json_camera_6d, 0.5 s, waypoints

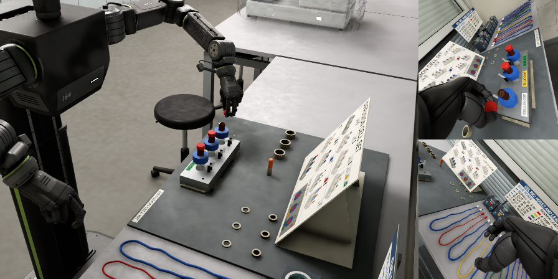R -288 156 811, -2 84 54, 99 11 -12, 42, tips 13 12 105, 20 66 105, 5 67 105, -8 33 55, -18 33 50. L 59 -92 1366, -3 84 55, -35 -52 78, 16, tips 13 -25 104, 20 -53 105, 4 -54 105, -8 -35 48, -18 -34 43. Base. Camera 1602, 3 -84 -54
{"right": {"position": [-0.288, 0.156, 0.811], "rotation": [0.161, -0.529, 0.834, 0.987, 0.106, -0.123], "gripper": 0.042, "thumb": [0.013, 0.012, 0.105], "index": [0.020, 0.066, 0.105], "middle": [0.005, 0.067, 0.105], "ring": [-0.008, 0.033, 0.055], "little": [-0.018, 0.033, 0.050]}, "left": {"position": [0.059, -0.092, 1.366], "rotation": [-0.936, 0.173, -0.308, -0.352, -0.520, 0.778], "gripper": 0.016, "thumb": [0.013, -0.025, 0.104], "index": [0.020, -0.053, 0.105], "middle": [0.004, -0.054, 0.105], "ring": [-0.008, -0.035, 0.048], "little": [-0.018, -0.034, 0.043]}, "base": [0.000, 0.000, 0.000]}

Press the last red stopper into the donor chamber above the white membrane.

{"right": {"position": [-0.288, 0.157, 0.810], "rotation": [0.161, -0.529, 0.833, 0.987, 0.105, -0.124], "gripper": 0.042, "thumb": [0.013, 0.013, 0.105], "index": [0.020, 0.066, 0.105], "middle": [0.005, 0.068, 0.105], "ring": [-0.008, 0.033, 0.054], "little": [-0.017, 0.033, 0.050]}, "left": {"position": [0.040, -0.074, 1.337], "rotation": [-0.939, 0.167, -0.302, -0.344, -0.515, 0.785], "gripper": 0.002, "thumb": [0.016, -0.053, 0.092], "index": [0.018, -0.040, 0.100], "middle": [0.004, -0.039, 0.099], "ring": [-0.009, -0.036, 0.047], "little": [-0.018, -0.035, 0.043]}, "base": [0.000, 0.000, 0.000]}
